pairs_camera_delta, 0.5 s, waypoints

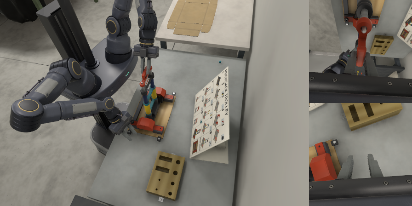R -113 162 1071, 49 70 52, -53 71 -46, 31. L -44 -154 1036, -6 90 42, 95 18 -25, 16. Base. Camera 1095, -10 -59 -80

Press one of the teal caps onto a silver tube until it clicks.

R: position x=+0 y=+0 z=+0 | L: position x=+0 y=+0 z=+0 rotation rx=+0.0 ry=+0.0 rz=+0.0 grip=+13 | base forward=+0 left=+0 turn_left=+0.0
